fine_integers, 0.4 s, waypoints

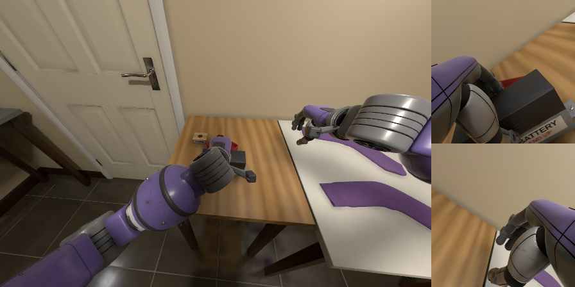R 507 -265 169, 30 -4 -95, 94 -14 30, 36, tips 15 22 125, 23 72 125, 6 72 125, -10 40 66. L 508 -44 63, 30 -7 -95, -94 13 -31, 50, tips 15 -13 124, 20 -78 126, 4 -79 125, -13 -80 121. Camera 185 -2 450, 72 -2 -70, -3 -100 0
50689,-26536,16925,21981,18877,2927,3561,1527,2160,12467,2350,7193,12498,615,7249,12516,-993,3986,6603,50817,-4401,6301,-19165,22205,-3796,5049,1467,-1314,12388,2047,-7848,12601,395,-7878,12514,-1275,-7972,12111

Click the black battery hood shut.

50829,-26571,16847,21993,18883,2913,3520,1539,2161,12468,2348,7199,12496,610,7168,12514,-992,3986,6613,50900,-4395,6236,-19199,22231,-3656,3571,1680,-4402,11790,2047,-6012,12251,418,-6835,12234,-1272,-7558,12112
